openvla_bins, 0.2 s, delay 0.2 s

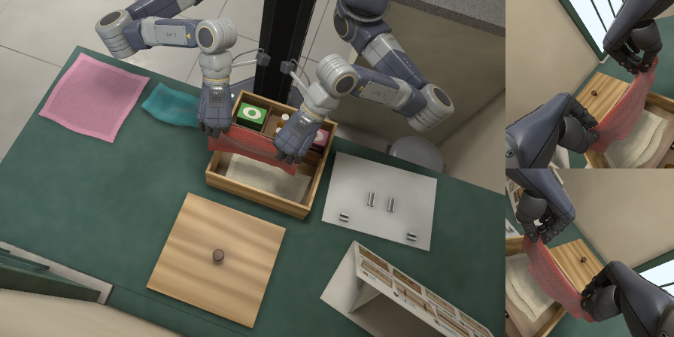R -74 -95 985, -7 37 92, 1 93 -37, 0, tips 15 31 124, 21 47 124, 3 46 125, -13 47 122, -28 49 109. L 74 -43 976, -7 38 92, 63 -70 33, 1, tips 16 -31 124, 23 -47 124, 5 -47 126, -13 -47 122, -27 -49 109. Base. Camera 1130, 7 -36 -93

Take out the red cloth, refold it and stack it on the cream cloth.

141 130 132 130 129 128 0 128 128 128 128 128 128 128 128 128 128 128 128 128 128 128 141 130 133 130 128 126 0 128 128 128 128 128 128 128 128 128 128 128 128 128 128 128 128 128 128
